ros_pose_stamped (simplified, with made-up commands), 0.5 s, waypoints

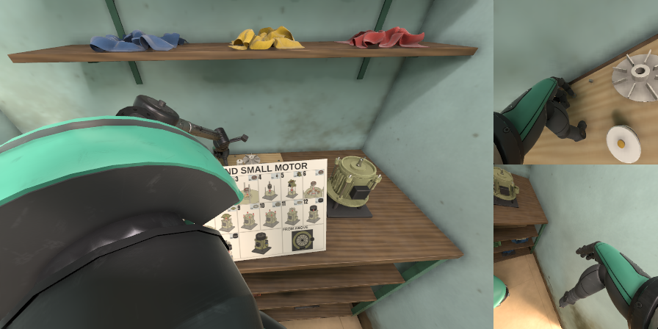R 259 -376 481, 0 0 -100, 99 14 0, 96, tips 15 -12 123, 21 106 124, 4 106 125, -13 107 122, -28 104 102. L 348 734 18, -2 -5 -100, -34 -94 5, 41, tips 15 -9 116, 14 -88 117, 6 -44 74, -10 -40 66, -22 -39 60. Base. Head 57 39. Camera 49 71 586, 42 65 -63, 84 -55 -1
right_pose: {position: {x: 0.2587, y: -0.3763, z: 0.4809}, orientation: {x: 0.657, y: 0.754, z: 0.002, w: 0.001}}
right_gripper: {position: 0.0960}
right_thumb: {thumb_x: 0.0149, thumb_y: -0.0121, thumb_z: 0.1231}
right_index: {index_x: 0.0211, index_y: 0.1057, index_z: 0.1242}
right_middle: {middle_x: 0.0039, middle_y: 0.1063, middle_z: 0.1253}
right_ring: {ring_x: -0.0125, ring_y: 0.1067, ring_z: 0.1216}
right_little: {little_x: -0.0282, little_y: 0.1044, little_z: 0.1022}
left_pose: {position: {x: 0.3484, y: 0.7340, z: 0.0183}, orientation: {x: 0.985, y: -0.171, z: -0.004, w: 0.026}}
left_gripper: {position: 0.0412}
left_thumb: {thumb_x: 0.0154, thumb_y: -0.0094, thumb_z: 0.1157}
left_index: {index_x: 0.0142, index_y: -0.0877, index_z: 0.1165}
left_middle: {middle_x: 0.0063, middle_y: -0.0435, middle_z: 0.0740}
left_ring: {ring_x: -0.0102, ring_y: -0.0400, ring_z: 0.0665}
left_little: {little_x: -0.0216, little_y: -0.0394, little_z: 0.0599}
base: {forward: 0.0000, left: 0.0000, turn_left: 0.000}
head: {pan: 0.993, tilt: 0.681}

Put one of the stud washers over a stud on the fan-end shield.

right_pose: {position: {x: 0.2595, y: -0.3753, z: 0.4812}, orientation: {x: 0.657, y: 0.754, z: 0.002, w: 0.001}}
left_pose: {position: {x: 0.3396, y: 0.7080, z: 0.0169}, orientation: {x: 0.985, y: -0.171, z: -0.005, w: 0.031}}
left_gripper: {position: 0.0392}
left_thumb: {thumb_x: 0.0153, thumb_y: -0.0088, thumb_z: 0.1159}
left_index: {index_x: 0.0151, index_y: -0.0816, index_z: 0.1164}
left_middle: {middle_x: 0.0063, middle_y: -0.0427, middle_z: 0.0743}
left_ring: {ring_x: -0.0097, ring_y: -0.0405, ring_z: 0.0658}
left_little: {little_x: -0.0208, little_y: -0.0386, little_z: 0.0593}
base: {forward: -0.0003, left: 0.0003, turn_left: 0.000}
head: {pan: 0.992, tilt: 0.681}
